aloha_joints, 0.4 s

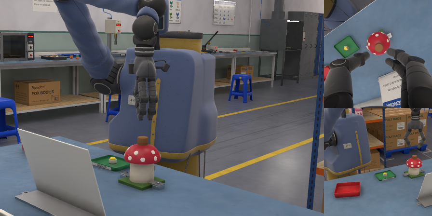R joints 134 -1 -105 93 -71 43 144, 631 228 1037, 0 0 -100, 75 66 0, 44, tips 0 -34 176, 15 32 178, -15 32 178. Torso joints 458. Camera 1955 883 1309, -90 -40 -17, -41 91 3
[2.342, -0.014, -1.836, 1.629, -1.236, 0.751, 2.521, 0.29, 0.000, -0.034, 0.176, 0.015, 0.032, 0.178, -0.015, 0.032, 0.178, 0.458]

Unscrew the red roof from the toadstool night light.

[2.267, -0.013, -1.832, 1.677, -1.219, 0.659, 2.633, 0.28, 0.000, -0.034, 0.176, 0.015, 0.032, 0.179, -0.015, 0.032, 0.179, 0.459]
